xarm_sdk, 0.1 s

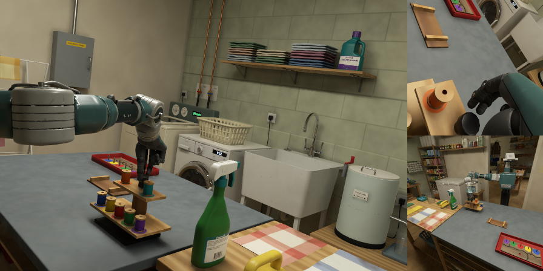R 559 -296 171, 0 0 -100, 80 60 0, 38, tips 15 20 125, 24 73 125, 6 73 125, -10 41 66, -21 40 59. Base. Camera -59 -1075 454, 73 67 -15, 68 -72 15
arm.set_servo_cartesian([558.8, -295.9, 170.7, -179.8, -0.1, 127.1])
arm.set_gripper_position(337)
arm.move_thumb(15.0, 20.0, 124.6)
arm.move_index(23.9, 73.3, 125.2)
arm.move_middle(6.1, 73.0, 125.3)
arm.move_ring(-10.1, 40.8, 65.8)
arm.move_little(-21.3, 39.6, 58.7)
base.move(0.0, 0.0, 0.0)

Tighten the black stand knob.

arm.set_servo_cartesian([558.8, -297.3, 169.9, -179.9, -0.1, 152.4])
arm.move_thumb(14.9, 19.8, 124.6)
arm.move_middle(6.0, 73.1, 125.3)
arm.move_ring(-10.1, 39.9, 66.2)
arm.move_little(-21.2, 39.1, 59.2)
base.move(0.0, 0.1, 0.0)
